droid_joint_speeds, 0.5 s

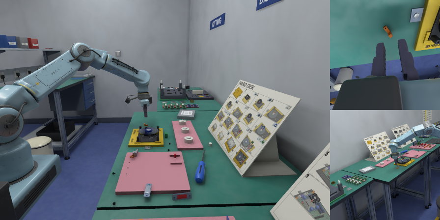R joints 21 59 -37 70 6 73 5, 533 -421 885, -12 -8 -99, -98 -14 13, 20. Torso joints 502. Base. Camera -508 -496 1219, 96 -3 -29, -3 -100 0

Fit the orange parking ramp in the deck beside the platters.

[0.23, -0.05, 0.35, 0.05, 0.05, -0.20, -0.69, 0.72, 0.000, 0.000, 0.000, 0.000]
